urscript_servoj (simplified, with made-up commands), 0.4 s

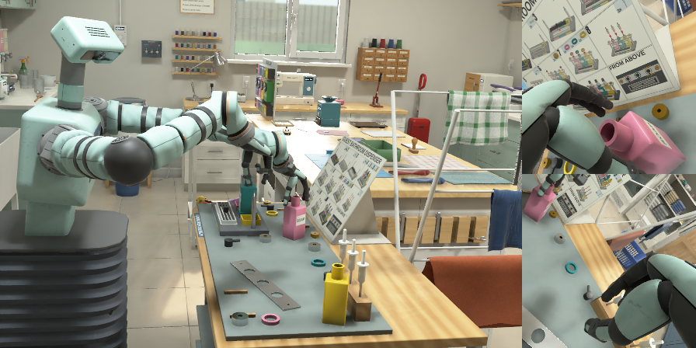R joints 71 84 -42 114 109 -85 55, 498 -262 275, 0 0 -100, 94 34 0, 14, tips 13 21 104, 13 58 105, 5 36 62. L joints 94 19 -77 48 84 -98 117, 673 61 131, 0 0 -100, -82 -58 0, 74, tips 13 4 105, 20 -82 106, 6 -83 106. Torso joints 251. Base. Camera 268 -1630 631, 17 96 -24, 99 -16 5
right: servoj([1.2429, 1.4576, -0.7263, 1.9926, 1.9043, -1.4820, 0.9660])
right: rq_move(211)
right: set_thumb([0.013, 0.021, 0.104])
right: set_index([0.013, 0.058, 0.105])
right: set_middle([0.005, 0.036, 0.062])
left: servoj([1.6447, 0.3306, -1.3420, 0.8366, 1.4639, -1.7161, 2.0447])
left: rq_move(21)
left: set_thumb([0.013, 0.004, 0.105])
left: set_index([0.020, -0.082, 0.106])
left: set_middle([0.006, -0.083, 0.106])
set_torso([0.251])
set_base([0.000, 0.000, 0.0000])

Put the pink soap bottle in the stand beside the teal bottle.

right: set_index([0.013, 0.057, 0.105])
right: set_middle([0.005, 0.037, 0.061])
left: servoj([1.6068, 0.3160, -1.3552, 0.8256, 1.4207, -1.6721, 2.0443])
left: rq_move(61)
left: set_thumb([0.013, -0.003, 0.105])
left: set_index([0.020, -0.075, 0.106])
left: set_middle([0.006, -0.076, 0.106])
set_base([0.000, 0.000, 0.0001])
